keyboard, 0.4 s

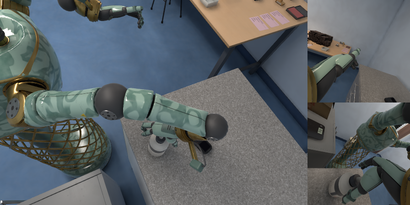R 62 530 156, 0 100 1, -93 0 36, 81, tips 12 -11 103, 18 88 105, 4 89 105. L -24 405 452, 67 38 -63, -69 0 -73, 0, tips 54 -80 67, 20 -68 88, 4 -71 93. Camera 1535, 8 88 46, 100 -9 0

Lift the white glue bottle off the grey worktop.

R> r7 e5
